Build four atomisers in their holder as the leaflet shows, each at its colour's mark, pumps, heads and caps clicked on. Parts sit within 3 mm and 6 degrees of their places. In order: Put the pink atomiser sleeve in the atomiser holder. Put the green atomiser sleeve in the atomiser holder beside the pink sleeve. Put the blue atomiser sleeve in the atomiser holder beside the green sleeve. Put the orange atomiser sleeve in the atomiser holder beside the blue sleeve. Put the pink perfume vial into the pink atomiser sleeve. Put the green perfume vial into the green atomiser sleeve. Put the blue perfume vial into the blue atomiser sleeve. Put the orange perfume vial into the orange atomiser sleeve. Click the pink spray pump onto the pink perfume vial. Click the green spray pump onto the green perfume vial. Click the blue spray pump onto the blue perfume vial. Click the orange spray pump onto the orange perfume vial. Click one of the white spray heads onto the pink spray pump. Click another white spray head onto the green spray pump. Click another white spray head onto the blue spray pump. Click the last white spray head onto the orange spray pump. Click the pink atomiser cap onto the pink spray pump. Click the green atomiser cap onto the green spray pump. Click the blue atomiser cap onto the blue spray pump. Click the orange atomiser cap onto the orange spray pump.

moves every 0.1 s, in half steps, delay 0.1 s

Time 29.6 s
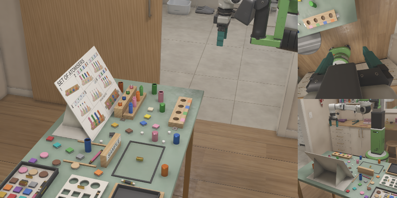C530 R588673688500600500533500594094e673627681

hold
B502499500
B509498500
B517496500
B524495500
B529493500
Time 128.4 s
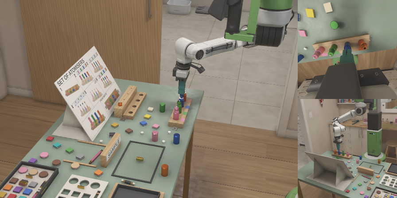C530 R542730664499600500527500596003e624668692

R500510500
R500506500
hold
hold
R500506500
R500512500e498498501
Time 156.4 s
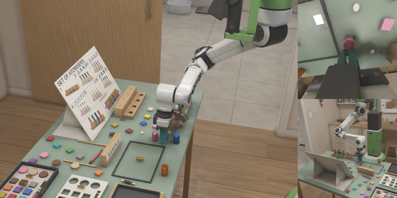C530 R519749596500600500527500596012e567684667

R515426541e514464544
R522428562e531456558
R527442580e551458563
R531454589e568460562
R533462593e575460559
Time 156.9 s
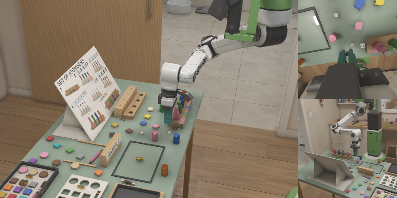C530 R525732614499600500527500596012e578674682

R534464594e578456556
R534466594
R534468594
R532472591
R528482581500500500500
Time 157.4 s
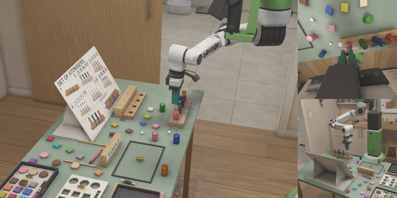C530 R534724639500600500527500596012e601663694

R523494569
R514508544
R507516521
R503512507
hold
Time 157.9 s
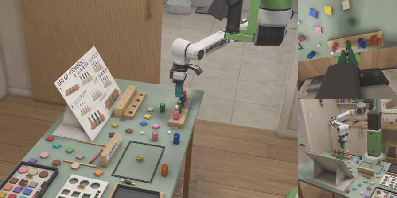C530 R538725650500600500527500596012e611661696

hold
hold
R504510498e500500500
R506522498e504506498
R504526498
R504526498
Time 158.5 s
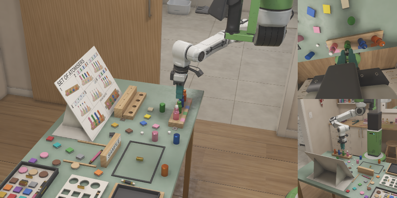C530 R539728649500600500527500596012e611663695

R502522499
R500518500
R500516500
hold
hold
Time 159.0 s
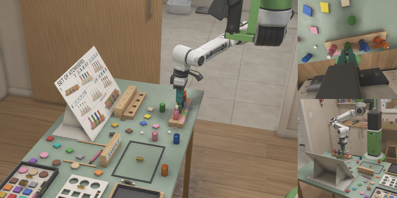C530 R539732649499600500527500596012e611664694

hold
R502502499
R502496499
R500492500
R500490500
hold
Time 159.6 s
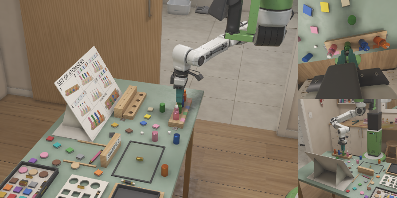C530 R539731649500600500527500596012e611664695

hold
hold
R500504500
R500508500
hold
hold
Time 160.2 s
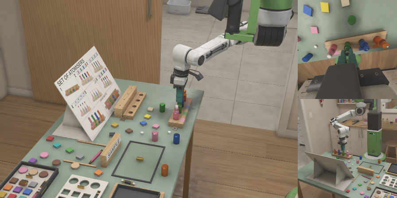C530 R539732649500600500527500596012e611664694

hold
R500500500500500500513
hold
hold
hold
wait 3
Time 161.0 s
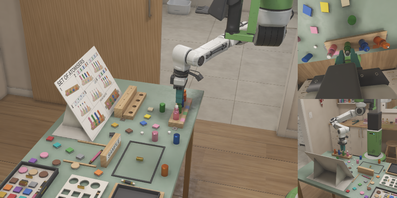C530 R539732649500600500527500596025e611664694

hold
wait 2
R500484500500500500505
R497468497
R483468486
R464478467
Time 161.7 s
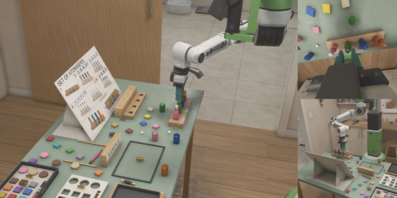C530 R537727648500600500527500596025e609662695

R444498450
R431518440e405520475
R425530436e401524466
R425534436e407528459
R427536435e412528453
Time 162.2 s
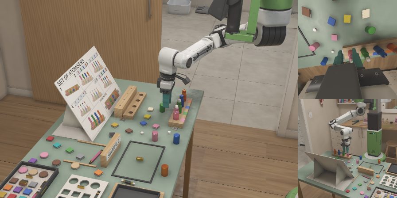C530 R519732633500600500527500596030e585668688

R426536434e417526448
R427538435e420522445
R428538439
R437536449
R452536459
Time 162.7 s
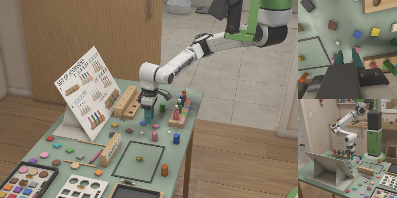C530 R500742616501600500527500596030e564674673

R469528474
R483522486
hold
R498504501
hold
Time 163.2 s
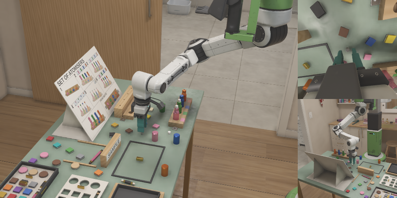C530 R496747613500600500527500596030e560676668

hold
R502512499
R502526499
R502530499e500508496
R500524500
R500512500
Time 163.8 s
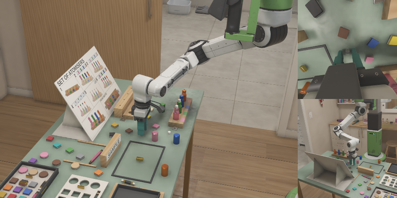C530 R496752613500600500527500596030e560678667

hold
hold
R501498502500500500470
hold
R500500500
hold
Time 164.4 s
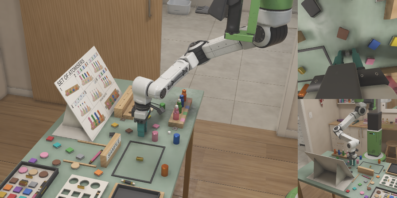C530 R496753613500600500527500596024e561679667

hold
hold
hold
hold
R502484504
R506468508
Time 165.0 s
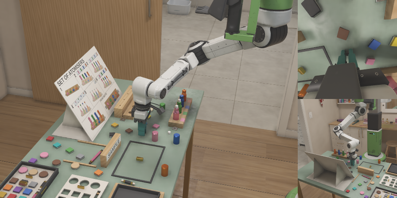C530 R496753613500600500527500596012e561678667

R524456525
R543454545
R554456562e559476557
R559462568e566472559
R562464569e574474556
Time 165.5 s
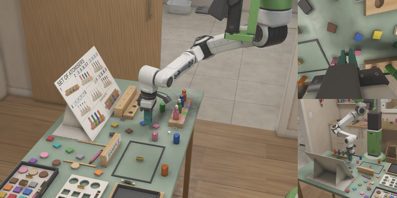C530 R505741623499600500527500596012e573673680

R563466571e577474552
R564466573e581472548
R565466572e584468545
R565466570
R563466571
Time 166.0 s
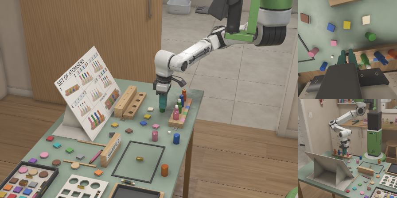C530 R523732643499600500527500596012e596665692

R563466571
R560470570
R554478562e576464515
R543486551
R529498533
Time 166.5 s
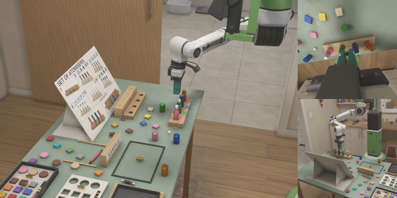C530 R538725661499600500527500596012e617656697

R517506519500500500500
R508506509
hold
hold
hold
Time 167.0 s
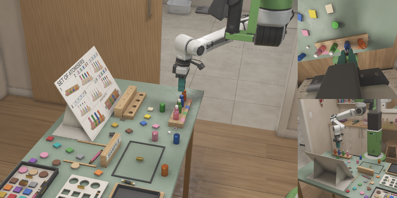C530 R542725664499600500527500596012e621656697

R503510497
R506520498
R504526498
R502526499
R502522499
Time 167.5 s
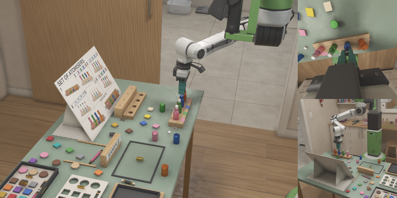C530 R543730664499600500527500596012e622659696

R502518499
R502516499
hold
hold
R500502500
R500496500
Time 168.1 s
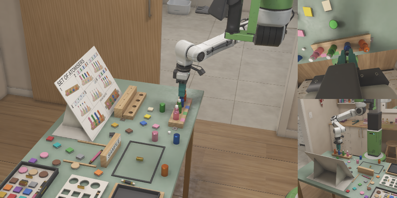C530 R543732664499600500527500596012e622660696

R500492500
R502490499
hold
hold
hold
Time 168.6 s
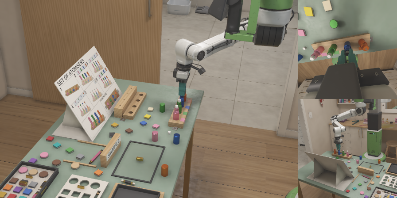C530 R543731664500600500527500596012e622660696

R500504500
R500508500
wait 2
R500500500
hold
R500500500500500500513
hold
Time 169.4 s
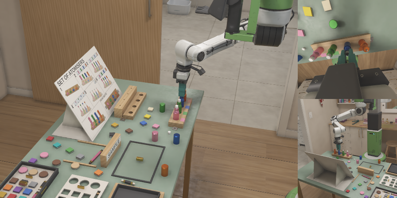C530 R543732664500600500527500596012e622660696

hold
hold
hold
hold
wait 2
R499482498500500500505
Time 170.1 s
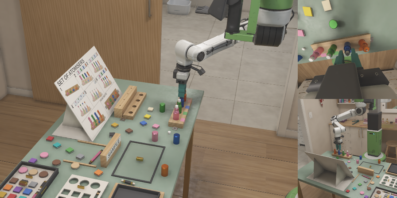C530 R543732664500600500527500596025e622660696

R497464493
R489458470
R481464441e454492504
R473478416
R467494403
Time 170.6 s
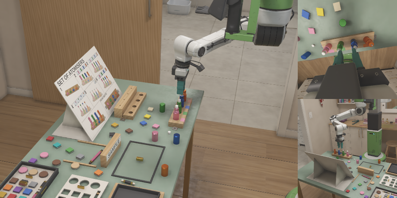C530 R539723653500600500527500596030e613659696

R464504396
R465508393
R466514395e401534466
R466524399e407534459
R471546412
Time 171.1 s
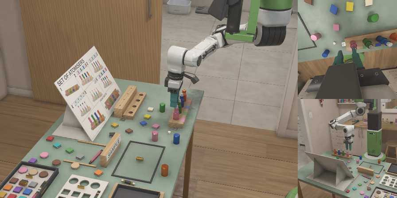C530 R529727625500600500527500596030e587668688

R476566428
R486576456
R495572483
R500556496
R500536500
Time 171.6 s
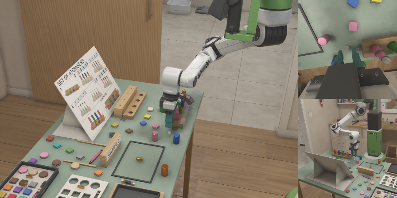C530 R526744614500600500527500596030e581679679

R500518500e500502500
hold
hold
hold
R503512501
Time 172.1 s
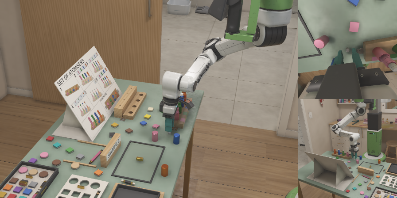C530 R526747614500600500527500596030e581680679

R503526501
R500530500
R500524500
hold
hold
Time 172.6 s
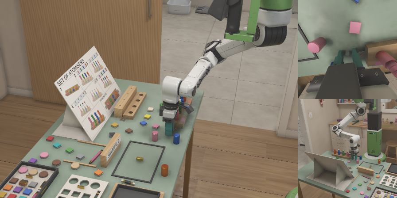C530 R526753614500600500527500596030e582682678

R500500500
hold
R500500500500500500470
hold
hold
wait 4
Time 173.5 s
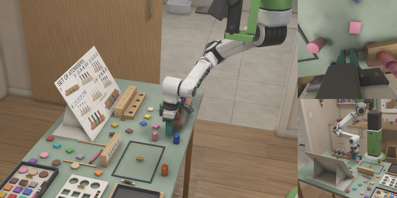C530 R526753614500600500527500596013e582682678

hold
hold
hold
R500480500
R500456500
R501428502
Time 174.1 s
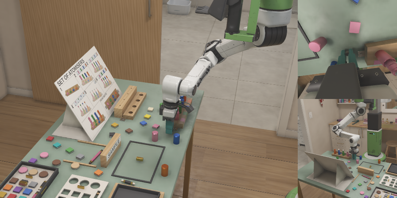C530 R526748614499600500527500596012e582681679

R504408509e490456524
R510406533
R518418558
R526442582
R531464598
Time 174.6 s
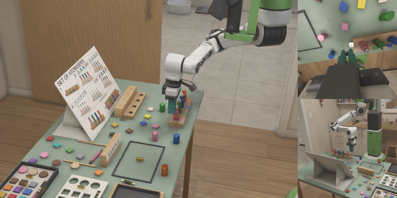C530 R530727626499600500527500596012e588669689

R532482606
R532490606e592458533
R532492606
R533492608
R533492608
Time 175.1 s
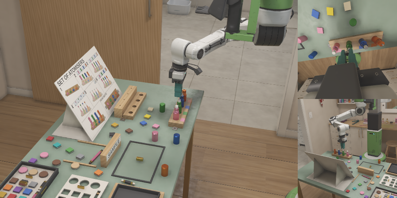C530 R538724654499600500527500596012e613658697

R531494604
R529498594
R525504579e548478501
R516510554e529484501
R510514528e514498498
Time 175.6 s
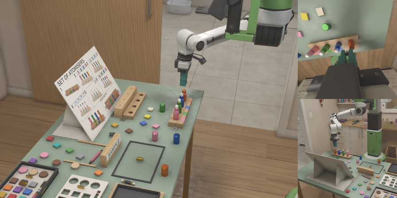C530 R546724677499600500527501596012e628652697

R505508513
R502502504
hold
hold
R504510498
R506522498
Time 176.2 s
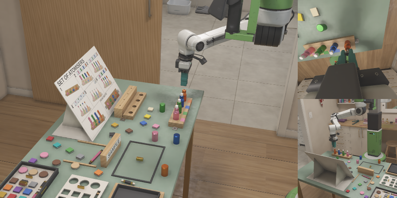C530 R546725679499600500527500596012e629653697

R506526498
R502526499
R500522500
R499518498
R501516497
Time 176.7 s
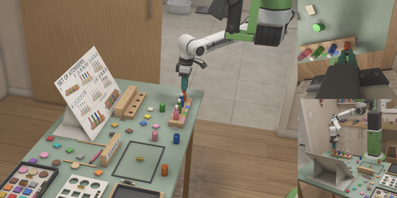C530 R547731679499600500527500596012e630656696

hold
hold
hold
R501502497
R501496497
R500492500
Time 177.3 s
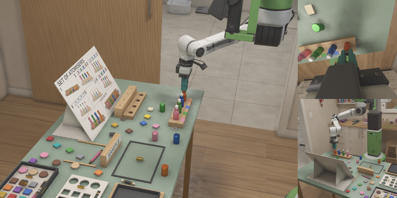C530 R547732678499600500527500596012e630657696

R500490500
hold
hold
hold
R500504500
R500508500
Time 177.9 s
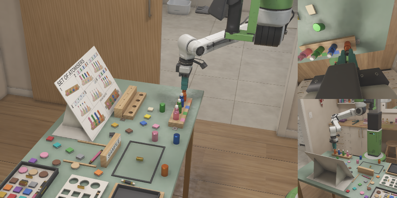C530 R547731678499600500527500596012e630656696

hold
hold
hold
R500500500500500500513
hold
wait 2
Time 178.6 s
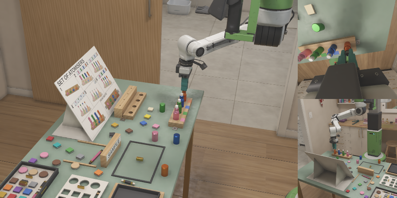C530 R547732678500600500527500596018e630657696

hold
hold
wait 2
R499482498500500500521
R497466493
R488462472
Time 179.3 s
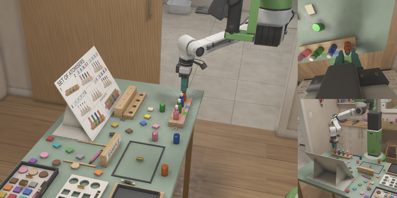C530 R547729678499600500527500596025e630655696

R476468449e463488509
R463482424
R457498410
R454508402
R455512404
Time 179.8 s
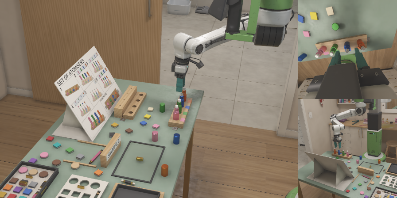C530 R538724660500600500527500596046e613658697

R453514405
R452514403e405530475
R454514402e404528469
R455514404e407530461
R455514404e409530454
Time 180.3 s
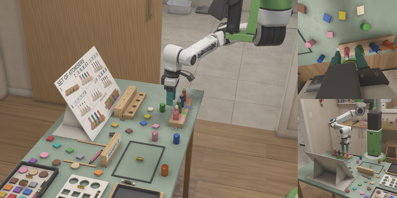C530 R525728634500600500527500596046e588667689

R454514402e409528450
R453516405e413526444
R455520409e422526440
R462526421e437524444
R472530438e454522452
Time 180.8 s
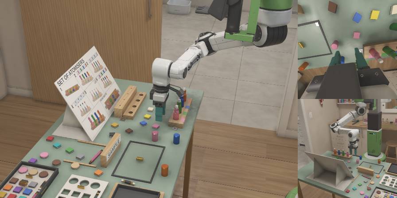C530 R513733609500600500527500596046e565674674

R482528462e476516469
R492524482
R498514494
hold
hold
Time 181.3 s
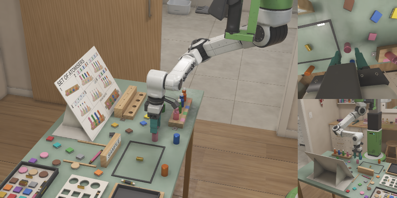C530 R509739601500600500527500596046e562677669

hold
R500510500
R500522500
R501532502
R501536502
R500530500
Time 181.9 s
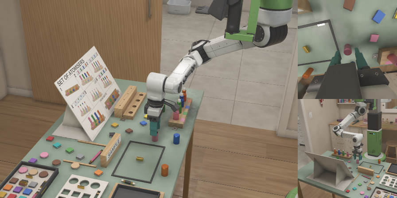C530 R510745602500600500527500596046e563680668

R500520500
hold
hold
hold
R500500500500500500460
R500500500500500500460
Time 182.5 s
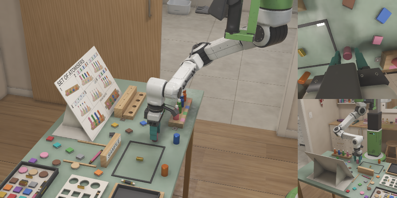C530 R509748602500600500527500596046e564681668

R502500499500500500460
hold
R500498500500500500460
hold
hold
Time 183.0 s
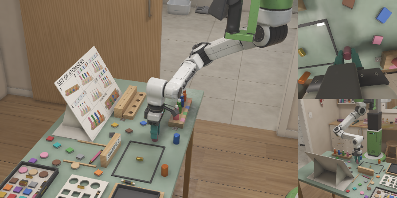C530 R510748602500600500527500596026e564681668

hold
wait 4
R500484500
R501464502e493482509
R506438508e496470521
R515420520e504464531
